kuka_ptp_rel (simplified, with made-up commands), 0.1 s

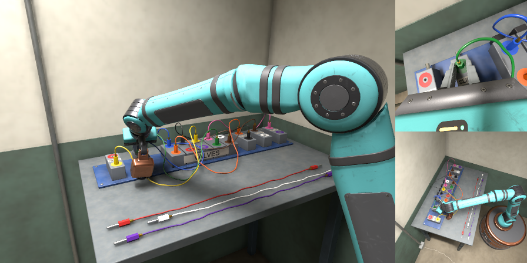R joints -22 17 91 -37 40 -124, 910 247 76, 66 -15 -73, -22 -98 0, 24. Base. Camera 8 513 452, 82 -47 -32, -50 -87 0

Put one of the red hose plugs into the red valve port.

PTP_REL {A1 -0.09, A2 -0.33, A3 -0.25, A4 0.35, A5 0.51, A6 -0.42}
